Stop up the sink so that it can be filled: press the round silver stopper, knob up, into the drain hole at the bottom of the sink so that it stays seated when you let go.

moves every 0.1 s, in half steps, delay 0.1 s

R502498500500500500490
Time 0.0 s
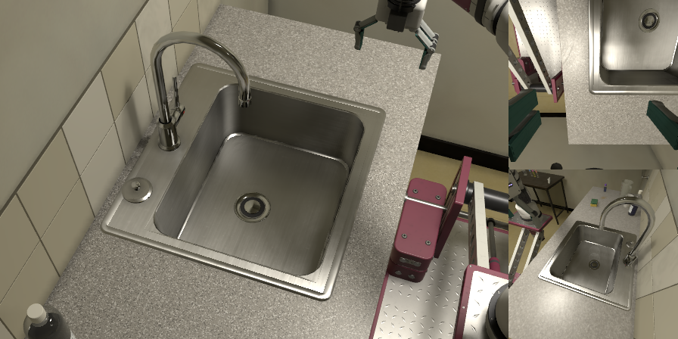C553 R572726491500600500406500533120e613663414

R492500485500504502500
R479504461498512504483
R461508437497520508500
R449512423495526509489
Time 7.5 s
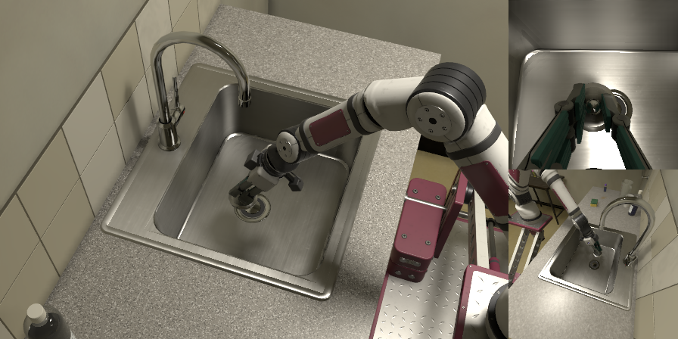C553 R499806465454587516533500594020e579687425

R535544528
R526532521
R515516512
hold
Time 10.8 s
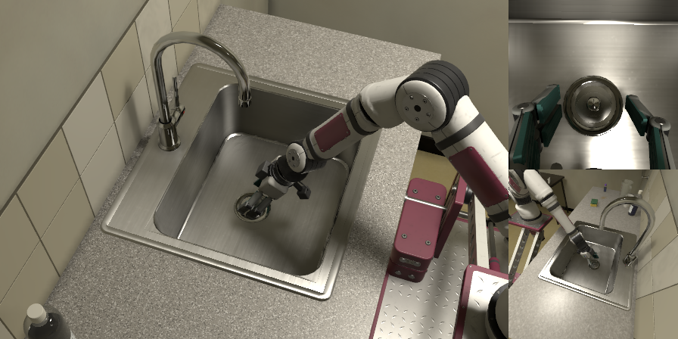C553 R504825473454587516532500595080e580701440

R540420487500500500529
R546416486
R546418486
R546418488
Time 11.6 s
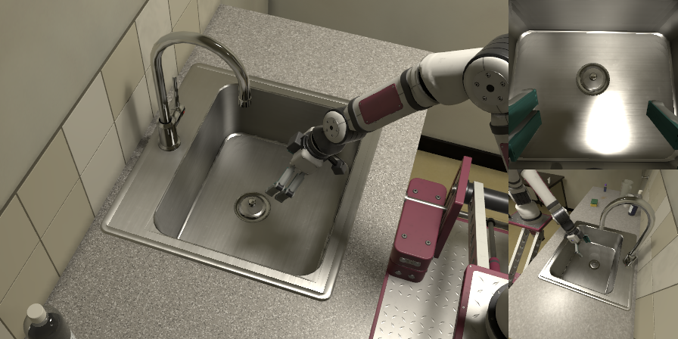C553 R521792467453587516532500595120e600674426

R521464495
R512478498
hold
hold
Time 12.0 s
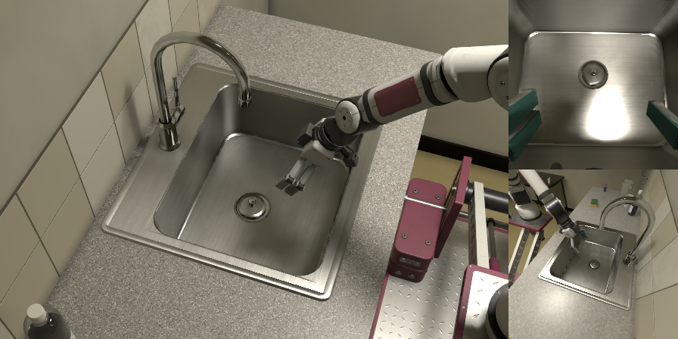C553 R525785466453587516532500595120e606669421

hold
hold
R500498500
hold
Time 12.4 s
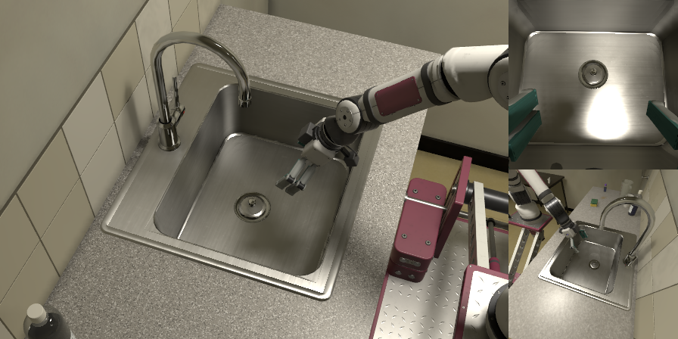C553 R525785466453587516532500595120e606669421

R500498500
hold
hold
hold
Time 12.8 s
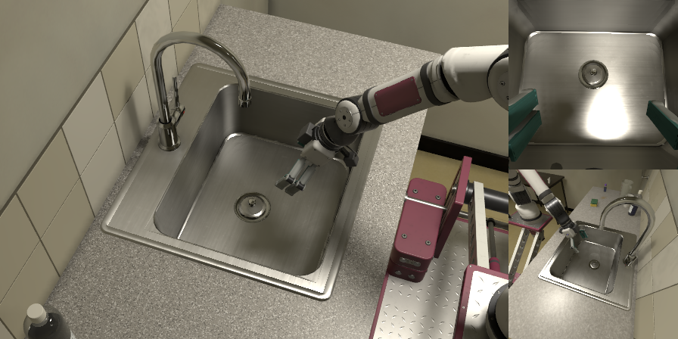C553 R525785466453587516532500595120e605669421

done
